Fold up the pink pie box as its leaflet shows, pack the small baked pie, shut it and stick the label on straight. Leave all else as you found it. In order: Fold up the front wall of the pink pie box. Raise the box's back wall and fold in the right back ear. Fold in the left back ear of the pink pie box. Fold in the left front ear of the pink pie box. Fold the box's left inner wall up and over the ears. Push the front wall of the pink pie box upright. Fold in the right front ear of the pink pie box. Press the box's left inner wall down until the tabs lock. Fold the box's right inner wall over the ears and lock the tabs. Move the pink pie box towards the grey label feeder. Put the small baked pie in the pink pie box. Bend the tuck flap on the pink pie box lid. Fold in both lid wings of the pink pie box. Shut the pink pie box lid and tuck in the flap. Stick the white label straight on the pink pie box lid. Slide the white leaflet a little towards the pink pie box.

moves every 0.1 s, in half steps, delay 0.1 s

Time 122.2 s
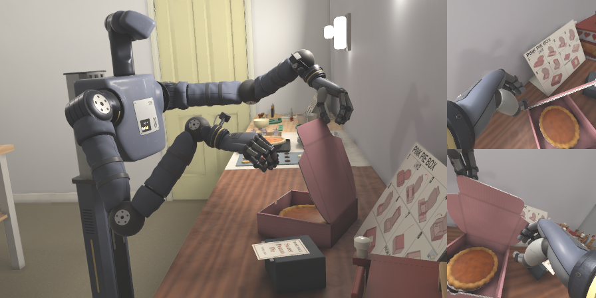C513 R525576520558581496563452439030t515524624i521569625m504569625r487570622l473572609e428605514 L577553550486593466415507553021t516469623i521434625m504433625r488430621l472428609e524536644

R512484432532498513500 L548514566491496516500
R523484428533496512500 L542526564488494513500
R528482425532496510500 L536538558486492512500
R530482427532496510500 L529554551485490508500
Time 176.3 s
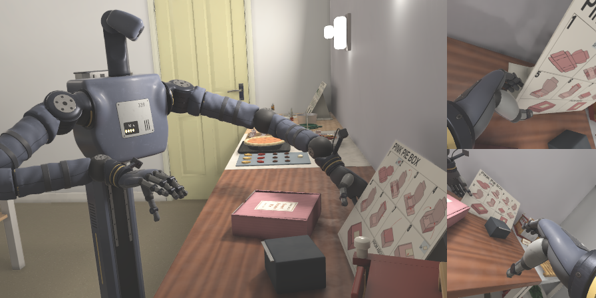C513 R460591495555577467566436460096t515488623i521606624m504606625r488607622l472601604e343568488 L584607513479549415409458499067t515496625i521413626m504415626r487414622l470411609e535562625

Lm500483499r500486499l501489494
Lt500504499r500491499l501495497
Lr500495500
hold
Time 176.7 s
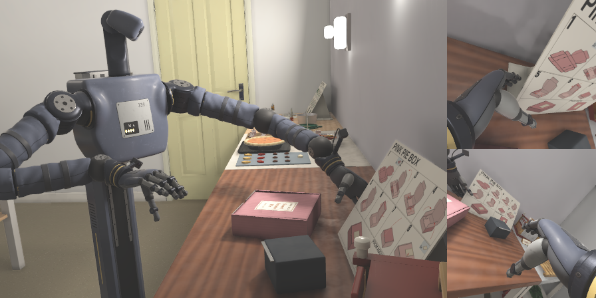C513 R460591495555577467566436460096t515488623i521606624m504606625r488607622l472601604e343568488 L584607513479549415409458499096t515512623i521394624m504394625r488395621l472398604e535562625

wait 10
L500500503
L501500523500498500500
L504500545500494500500
L508500556
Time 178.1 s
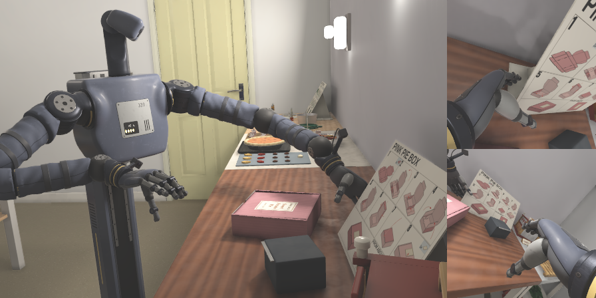C513 R460591495555577467566436460096t515488623i521606624m504606625r488607622l472601604e343568488 L584607515479549415409458498096t515512623i521394624m504394625r487393622l472397603e536562627

L506494558499496501500
L506468558
L505436556
L495424561e504456569
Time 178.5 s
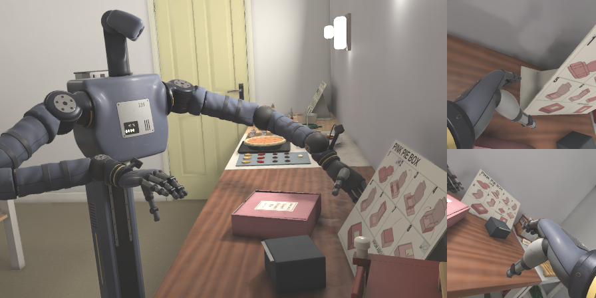C513 R460591495555577467566436460096t515488623i521606624m504606625r488607622l472601604e343568488 L586605528482548414410458495096t515512623i521394624m504394625r487393622l472397603e536560639

L484432567e499456575
L470448573500502500500
L459460577500504500500
L453468580500504500500
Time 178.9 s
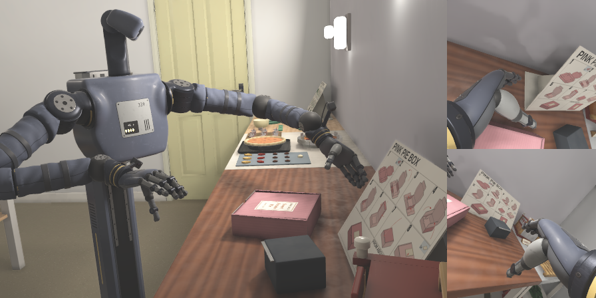C513 R460591495555577467566436460096t515488623i521606624m504606625r488607622l472601604e343568488 L582590542482548414409458495096t515512623i521394624m504394625r487393622l472397603e536552656

L452468581500504500500
L451470580500504500500
L452472575500504500500
L469482548
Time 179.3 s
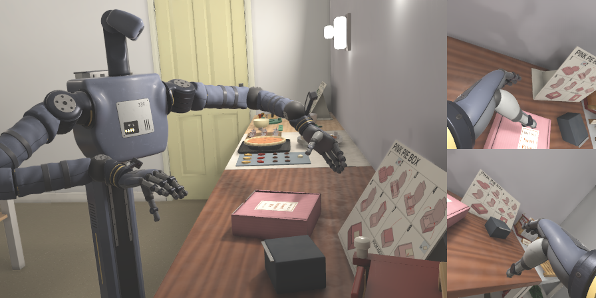C513 R460591495555577467566436460096t515488623i521606624m504606625r488607622l472601604e343568488 L572583560481549415409459497096t515512623i521394624m504394625r487393622l472397603e529544675

L489494517
hold
hold
hold
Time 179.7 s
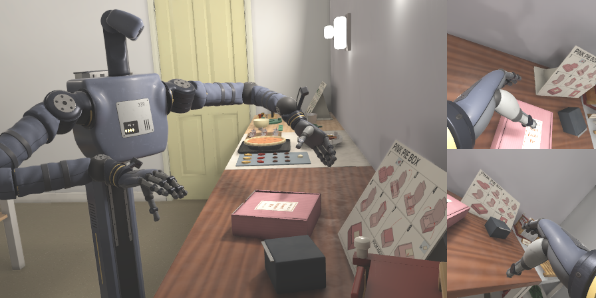C513 R460591495555577467566436460096t515488623i521606624m504606625r488607622l472601604e343568488 L568580566480549415409458498096t515512623i521394624m504394625r487393622l472397603e526541681

hold
L499500501
L499500501
hold
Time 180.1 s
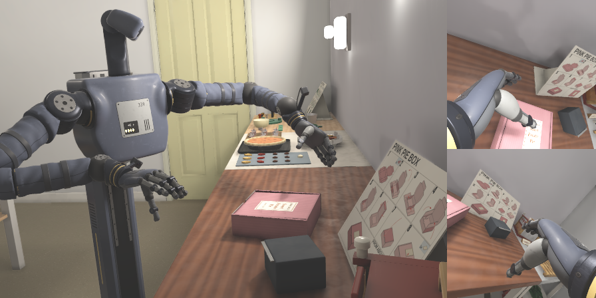C513 R460591495555577467566436460096t515488623i521606624m504606625r488607622l472601604e343568488 L568580566480549415409458498096t515512623i521394624m504394625r487393622l472397603e526541681

hold
hold
hold
hold
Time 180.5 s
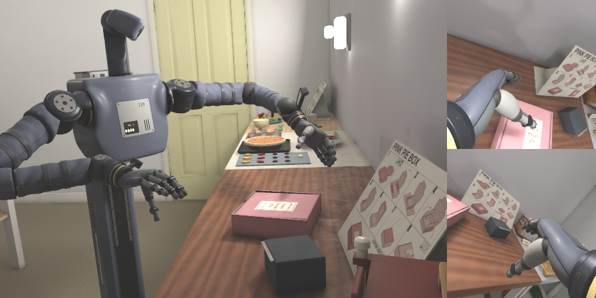C513 R460591495555577467566436460096t515488623i521606624m504606625r488607622l472601604e343568488 L568581566480549415409458498096t515512623i521394624m504394625r487393622l472397603e525541681

hold
hold
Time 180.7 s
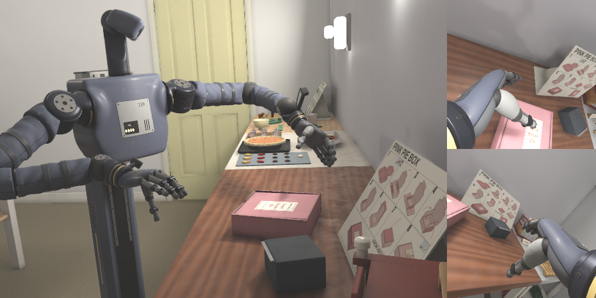C513 R460591495555577467566436460096t515488623i521606624m504606625r488607622l472601604e343568488 L568581566480549415409458498096t515512623i521394624m504394625r487393622l472397603e525541681

hold
hold
hold
hold
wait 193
done
